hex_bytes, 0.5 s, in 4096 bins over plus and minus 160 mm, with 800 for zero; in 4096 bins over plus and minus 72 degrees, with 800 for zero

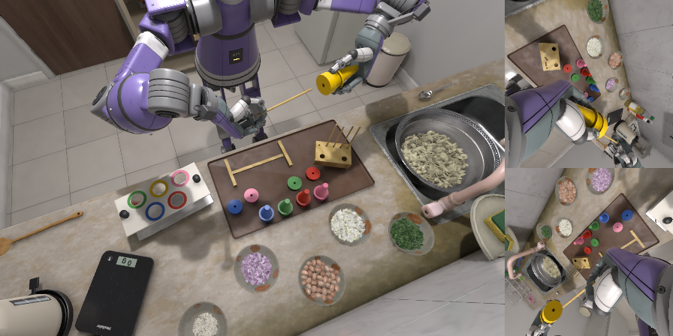R 24 467 370, 86 13 50, 1 97 -25, 0, tips 17 37 106, 19 53 108, 6 45 63, -11 43 56. L 185 457 450, -85 6 -52, -21 -95 23, 32, tips 15 -23 124, 23 -69 125, 6 -70 125, -10 -44 56. Base. Camera 855, -2 90 44, 100 2 0

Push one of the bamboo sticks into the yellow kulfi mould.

7FE7B678A82D837841FF38008008008008008008008008008008008007B982687B7F37E582AD45800800800800800800800800800800800800800800800
